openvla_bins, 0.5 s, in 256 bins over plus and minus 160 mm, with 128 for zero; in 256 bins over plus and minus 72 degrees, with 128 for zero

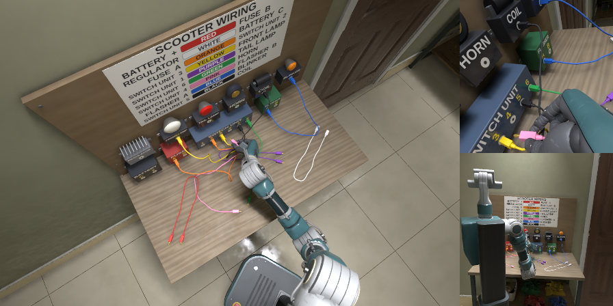R 26 -38 1108, -62 -22 75, 72 -53 44, 0, tips 15 37 124, 16 57 126, 7 45 62, -10 43 56, -22 42 51. Base. Camera 1127, 0 -34 -94

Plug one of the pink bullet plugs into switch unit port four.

130 116 167 128 134 149 0 127 127 129 127 129 129 128 128 128 128 128 128 128 128 128 128 128 128
